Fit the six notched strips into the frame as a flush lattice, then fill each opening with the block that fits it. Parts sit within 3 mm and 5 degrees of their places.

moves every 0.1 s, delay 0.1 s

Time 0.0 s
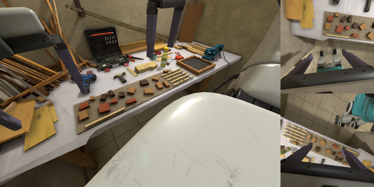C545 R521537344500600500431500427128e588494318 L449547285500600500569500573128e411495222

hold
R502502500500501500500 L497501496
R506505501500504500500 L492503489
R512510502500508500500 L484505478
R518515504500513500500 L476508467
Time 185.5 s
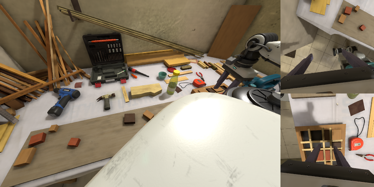C545 R611597346502600501499499600057e623537271 L396562214500600500569500573128e395525145

R446500485499511502500e500502501
R446500485499511502500e500501505
R447501486499511501500e500499511
R447501486500510501500e499499515
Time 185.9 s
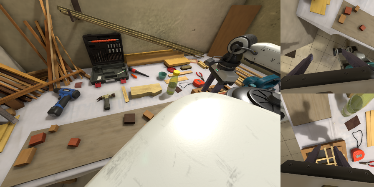C545 R588597339502600501515499599057e623537273 L396562214500600500569500573128e395525145

R447500486500510501500e498500521
R447500486499511501500e497500527
R447500486499511501500e496500534
R447500487500511501500e491499540
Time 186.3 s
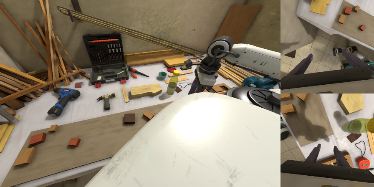C545 R565598333502600500531499595057e621537285 L396562214500600500569500573128e395525145

R447500490500511501500e485498547
R446500494500511501500e479498555
R446500497499511501500
R446500495500511501500
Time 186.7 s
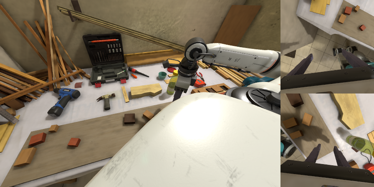C545 R541598330502600500546499589057e612536309 L396562214500600500569500573128e395525145

R446500491500511501500
R447500485500510501500
R449500480500510501500
R452500476500511501500
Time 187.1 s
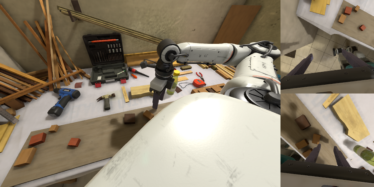C545 R518598324502600500559499581057e592537332 L396562214500600500569500573128e395525145

R453500475500511501500
R455500480499510501500e444500527
R459500486499509501500e451499519
R470500491500507501500e464500511
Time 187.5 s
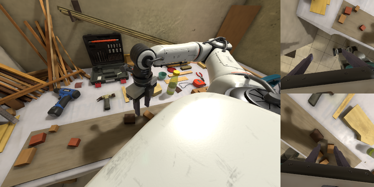C545 R499598316501600500571499571057e567537344 L396562214500600500569500573128e395525145

R482500495500504501500e479501505
R492500498e492499502
hold
R500500500
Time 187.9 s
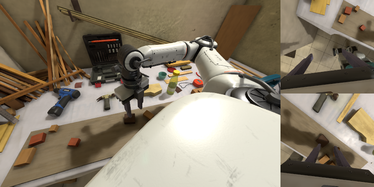C545 R494598314501600500573500568057e562537346 L396562214500600500569500573128e395525145

hold
B500500501
B500500511
B500500527
R499499500 L500500499 B500500544
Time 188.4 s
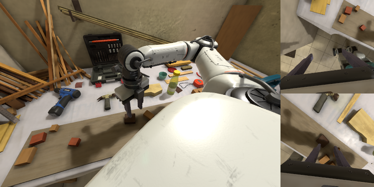C545 R494598314500600500573500568057e560537346 L396562214500600500569500573128e396525143

B500500556
R499500500 L500500499 B500500560
L500500499 B500500556
B500500545
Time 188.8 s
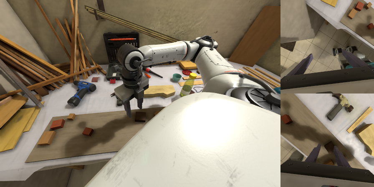C545 R494598314501600500573500568057e559537347 L396562214500600500569500573128e397525143

B500500529
L500500501
R501500500 L500500502
hold
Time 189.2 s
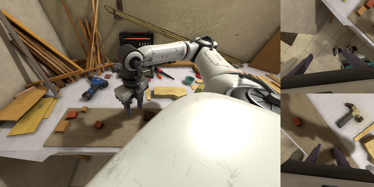C545 R494598314501600500573500568057e562537346 L396562214500600501569500572128e395525145

hold
hold
R492500500500502500500
R482500500500504500500
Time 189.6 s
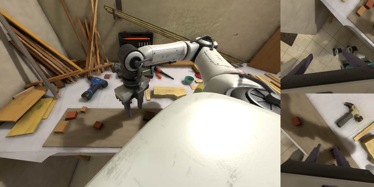C545 R494598314501600500573500568057e560537346 L396562214500600500569500573128e395525145

R468501500500506500500
R456501500500508500500
R449501500500510500500
R447501500500511501500
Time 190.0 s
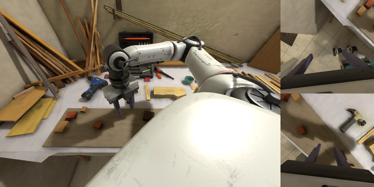C545 R478598314501600500580499560057e542538347 L396562214500600500569500573128e395525145

R446501501500511501500
R445500501500510501500
R445500500501510501500
R446500500501511501500
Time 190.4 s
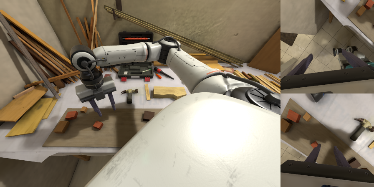C545 R454598315501600499589499546057e520538343 L396562214500600500569500573128e395525145

R446500501501511501500
R445500501500510502500
R445500501500510502500
R446500501501511501500
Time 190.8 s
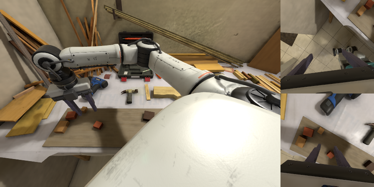C545 R431598315501600499595499531057e500537333 L396562214500600500569500573128e395525145

R450501501501510501500
R457503501501508501500
R472507502501505502500
R486509501501503502500
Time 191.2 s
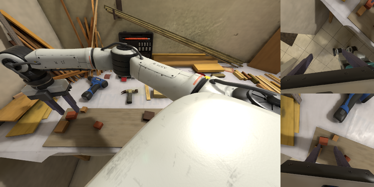C545 R411599315501600499598499518057e485536318 L396562214500600500569500573128e395525145

R496507502
hold
hold
hold
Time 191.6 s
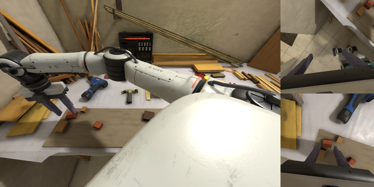C545 R409602315500600500599500516057e484537318 L396562214500600500569500573128e395525145

R499509500
R499517501
R499518500
R500513500
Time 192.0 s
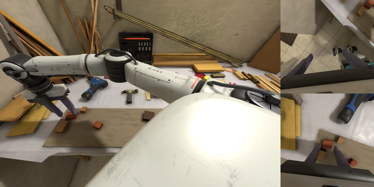C545 R409606316500600500599500516057e484540318 L396562214500600500569500573128e395525145

R500507500500501500500
R500503500
R500501500500500500500
R500500500
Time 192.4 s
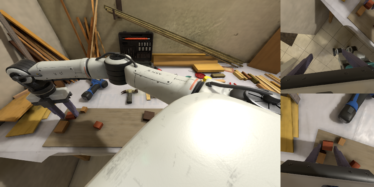C545 R409609316500600500599500516057e484541317 L396562214500600500569500573128e395525145

hold
R500500500500500500460
R500500500500500500460
R500500500500500500460
R500500500500500500460
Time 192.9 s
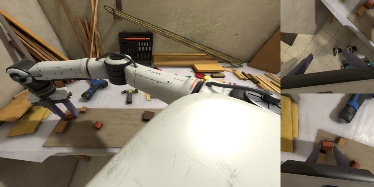C545 R409609316500600500599500516044e484541317 L396562214500600500569500573128e395525145

R500500500500500500490
R500500500500500500490
R500500500500500500490
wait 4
R500488500
R503476501
R518469507500503500500
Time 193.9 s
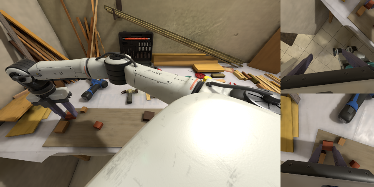C545 R409606316500600500599500516044e485539318 L396562214500600500569500573128e395525145

R537469514500507500500
R551474520499510500500
R559482522499511499500
R562486522499512499500
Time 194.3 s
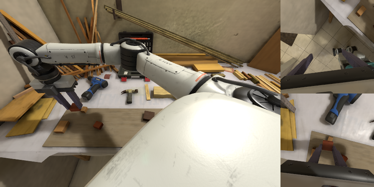C545 R426594322499600500600501505044e504534335 L396562214500600500569500573128e395525145

R562486521499512499500
R563486519499512498500
R563486518499512498500e559494517
R563486517500512499500e561494512
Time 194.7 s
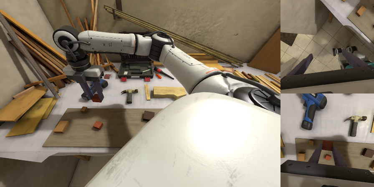C545 R453588331499600500599501487044e529533346 L396562214500600500569500573128e395525145

R563486516500512499500e560494506
R563486515499512499500
R564486514499512499500
R564486513500512499500
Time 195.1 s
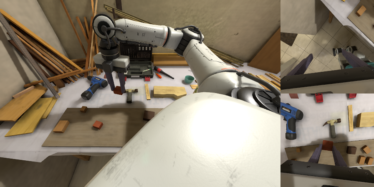C545 R480581337499600500595501469044e557530346 L396561214500600500569500573128e395525145

R565486512500512498500
R565486511499512499500
R564486509499512499500
R565486508499512499500
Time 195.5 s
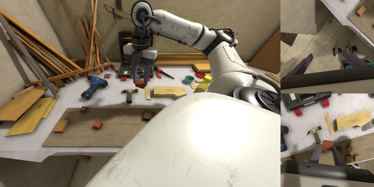C545 R508575342499600500588501453044e582532338 L396561214500600500569500573128e395525145

R562486507500512499500
R545490504500509499500
R527494502500505499500
R519496502500503499500e512499489
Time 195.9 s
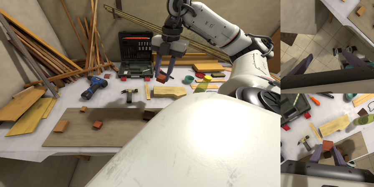C545 R530570344499600500580501440044e597535328 L396561214500600500569500573128e395525145

R518497502500503499500e513496488
R518497501500504500500e513495487 Le502497498
R518496501500504500500e512496486
R519495501500504499500e512496486
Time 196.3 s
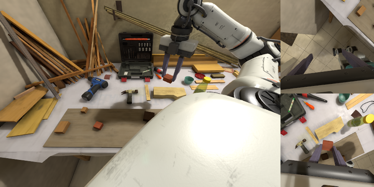C545 R538569345500600500577500436044e603535322 L396563214500600500569500573128e395525145

R533492502500506500500e521491473
R553489502499509500500e532483454
R564488500500512500500e533473440
R563489499500512500500e525466437
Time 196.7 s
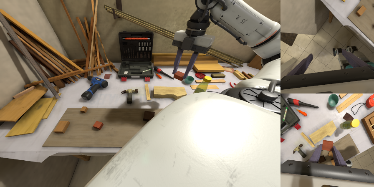C545 R556565345499600499569500428044e614527303 L396562214500600500569500573128e395525145

R542493500500508499500e513474457
R516497500501503499500e503489484
hold
hold
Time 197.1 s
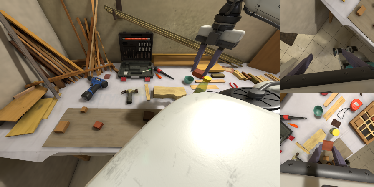C545 R570563345500600500562500422044e618520292 L396562214500600500569500573128e395525145

R527500499500505500500e502482474
R555500498500510500500e504474452
R567499495500513501500
R566500494500513500500
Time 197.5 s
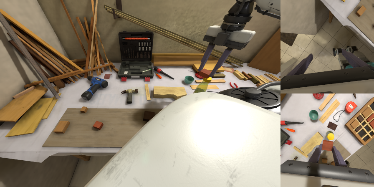C545 R586563344500600500554500416044e619514278 L396562214500600500569500573128e395525145

R564506494500512499500
R563513493500511499500
R562520492500511499500e503511482
R560526491500511499500e503513485
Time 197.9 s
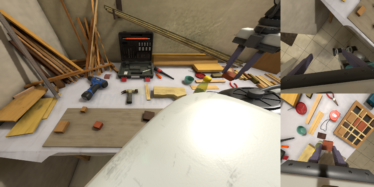C545 R613566341499600500538500408044e620517268 L396562214500600500569500573128e395525145

R559529491500511499500e503514489
R558529490500511499500e503514494
R558529488500511498500e503513498
R559529487500511498500e503514502
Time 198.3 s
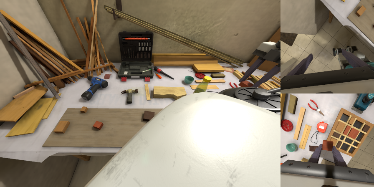C545 R639579337499600500522500403044e621522265 L396562214500600500569500573128e395525145

R558529487500511499500
R557528487500510499500
R553527487500510499500
R546525488500509499500
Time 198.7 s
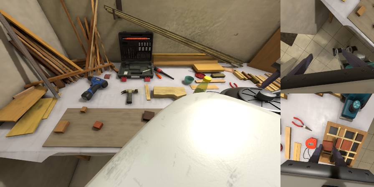C545 R664591330499600500506500400044e622528269 L396562214500600500569500573128e395525145

R529521493500505499500
R513518498500502499500
R503511501
R500503501
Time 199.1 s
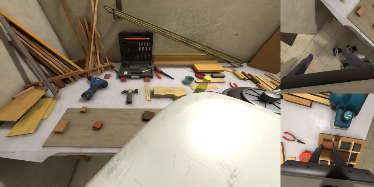C545 R675599327499600500499500400044e623532274 L396562214500600500569500573128e395525145

hold
R500500500
hold
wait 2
R500501501
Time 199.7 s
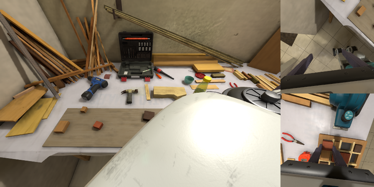C545 R675599327500600500500500400044e623532274 L396562214500600500569500573128e395525145

R500503502
R500505501
R500505500
R500506500
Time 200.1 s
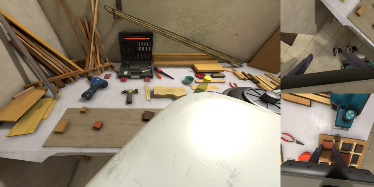C545 R675601328500600500500500400044e623533274 L396562214500600500569500573128e395525145

R500506500
R500505501
R500504501
R500504501
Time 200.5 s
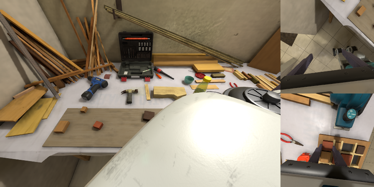C545 R675604328500600500499500400044e623534274 L396562214500600500569500573128e395525145

R500505501
R500505501
R500505501
R500503500500500500500
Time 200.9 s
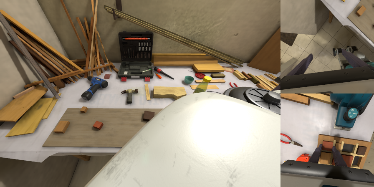C545 R675606328500600500499500400044e623535274 L396562214500600500569500573128e395525145

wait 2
R500501501500500500510
R500501501500500500503
R500496501
R500487501
R499485500
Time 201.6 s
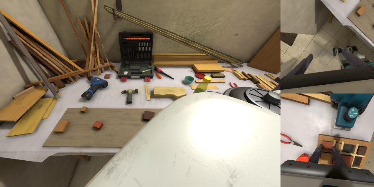C545 R675604328500600500499500400047e623534274 L396562214500600500569500573128e395525145

R499492499
hold
hold
hold
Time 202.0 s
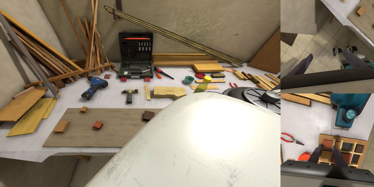C545 R675601328500600500499500400047e623532274 L396562214500600500569500573128e395525145

hold
hold
R492494502500498500500e500501493
R482486504500494500500e500496487
R467479507500489500500
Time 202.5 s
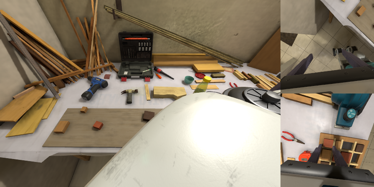C545 R671599329500600500503500400047e623532271 L396562214500600500569500573128e395525145

R453474510500485500520
R446470511500483500500
R443469510500482501500
R443469509500481501500e498489493
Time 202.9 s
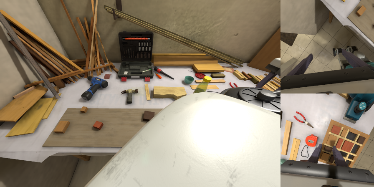C545 R649586333501600500528500404047e622524263 L396562214500600500569500573128e395525145

R443470509499481501500e498491498
R442470508499481502500e498489502
R442470507500481502500e498489505
R441472507500481501500e499492509
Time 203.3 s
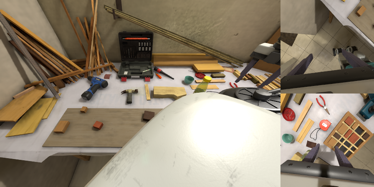C545 R624573337501600500554499416067e621520263 L396562214500600500569500573128e395525145

R440477506500481501500e499492514
R437487506499479502500e500496517
R435496504499478502500
R434500503500478501500
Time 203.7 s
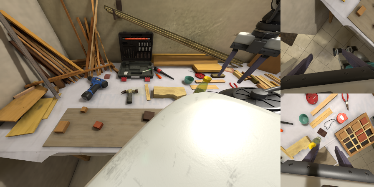C545 R598566339501600500577499436067e620517270 L396562214500600500569500573128e395525145

R434501503500479501500
R434503501500479501500
R434505500499478502500e492496540
R434508499499478502500e488494543
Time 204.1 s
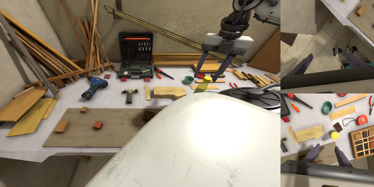C545 R569568340501600500593499464067e618515285 L396562214500600500569500573128e395525145

R434511498500478501500
R434513496500479501500e480515560
R435513496499479502500e472528567
R440511496499480502500e464537566
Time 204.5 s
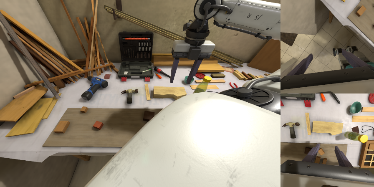C545 R541573338501600500600499496067e609521311 L396562214500600500569500573128e395525145

R446510494500482501500e456546561
R447510493500483501500e445554556
R446511492500482501500e437545547
R443511491500481501500e439525535
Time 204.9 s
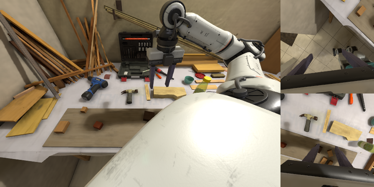C545 R518578335501600500597499523067e585542336 L396562214500600500569500573128e395525145

R440510489500480501500e440508527
R438511487500479501500e442499521
R437512486500479501500e442489515
R437512485500479501500e445483510 Le499502501
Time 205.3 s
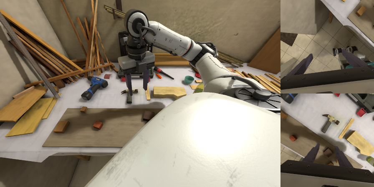C545 R491582330501600500586499552067e559542346 L396562214500600500569500573128e395525145

R437513484499479501500e447479505 Le499503501
R438513484499479501500e446484500
R438512483500479502500e444493495
R438513481500479502500
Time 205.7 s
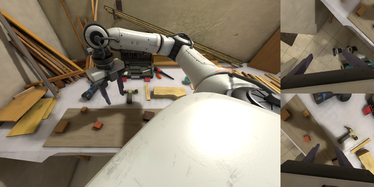C545 R464587324501600501565499576067e533535346 L396562214500600500569500573128e395525145

R438513480499479501500
R439513479499479501500
R440514477499479502500
R439513477499479502500
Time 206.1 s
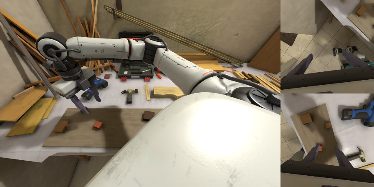C545 R438592315501600501538499593067e507536338 L396562214500600500569500573128e395525145

R439513476499479502500
R441513476500480501500
R446512476500482501500
R455512480499485502500
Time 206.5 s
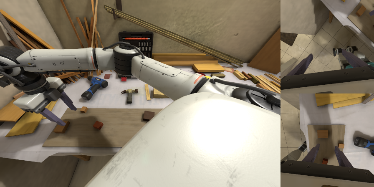C545 R413597304502600501509499600067e485536319 L396562214500600500569500573128e395525145

R472513488499490502500
R487513495499495502500
R495508499
hold
